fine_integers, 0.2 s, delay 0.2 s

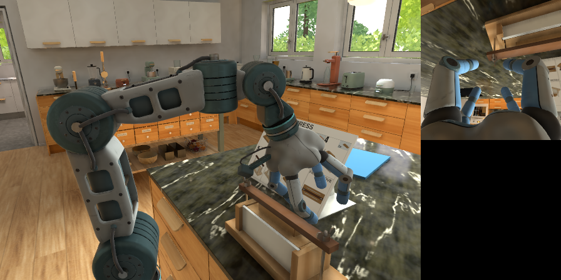R 7 -480 260, -18 -42 -89, 49 -82 29, 76, tips 0 -48 158, 47 0 157, 0 47 158, -47 0 157. Base. Camera -320 -61 553, 83 -46 -32, -50 -87 -3
671,-47992,26049,26534,6530,-3988,7586,0,-4759,15778,4722,0,15743,0,4727,15779,-4708,0,15748,0,0,0

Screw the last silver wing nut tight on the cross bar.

914,-45787,27628,26461,7173,-4227,7601,0,-4768,15774,4742,0,15735,0,4748,15772,-4729,0,15741,3,1,3
